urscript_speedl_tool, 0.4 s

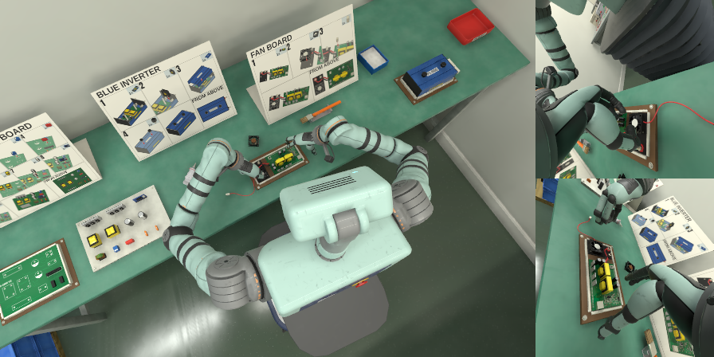R 106 1091 474, 0 100 0, -96 0 28, 81, tips 13 -10 103, 18 89 104, 3 90 105. L -65 1104 385, 5 98 19, -95 -1 30, 15, tips 14 -18 91, 14 -55 92, 6 -36 62. Base. Camera 1177, -1 95 32, 100 1 0

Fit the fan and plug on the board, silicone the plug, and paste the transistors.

speedl(in_tool([0.000, 0.000, 0.000, 0.00, 0.00, 0.00]), a=5) # right
rq_move(0) # right
set_thumb([0.000, 0.000, 0.000]) # right
set_index([0.000, 0.000, 0.000]) # right
set_middle([0.000, 0.000, 0.000]) # right
speedl(in_tool([0.029, 0.028, -0.010, -0.18, -0.16, -0.68]), a=5) # left
rq_move(235) # left
set_thumb([0.000, -0.012, -0.005]) # left
set_index([0.003, 0.015, -0.005]) # left
set_middle([-0.003, 0.000, -0.005]) # left
set_base([0.000, 0.000, 0.000])
